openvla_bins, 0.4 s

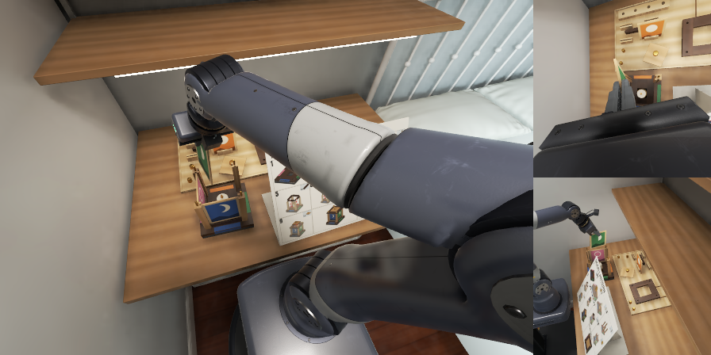R -151 -86 505, -38 16 91, 86 -31 41, 3. Base. Camera 655, 0 -60 -80

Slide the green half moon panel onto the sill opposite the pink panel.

192 146 121 146 167 153 0 128 128 128
